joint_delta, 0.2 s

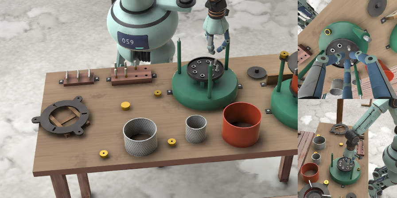R joints -57 25 102 -9 49 16, 263 409 182, 1 0 -100, 69 72 0, 14, tips 0 -15 146, 13 7 146, -13 7 146. Torso joints 278. Base. Camera 1800 667 1289, -71 -25 -66, -29 96 -5

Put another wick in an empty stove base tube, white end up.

R513439517507547488502t500500500i501500500m499500500
